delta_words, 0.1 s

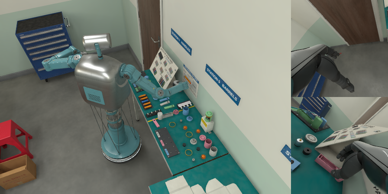R 192 1462 1538, -8 97 25, -31 -26 92, 42, tips 15 18 124, 21 75 125, 4 75 125. L -726 1291 1851, 0 100 0, -40 0 -92, 96, tips 15 12 123, 21 -106 124, 4 -106 125. Base. Camera 1536, -5 71 70, 100 7 0

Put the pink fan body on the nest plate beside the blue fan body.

R right 1 down 3 tipaway 0t500500500i500500500m500500500 L right 0 B500500500
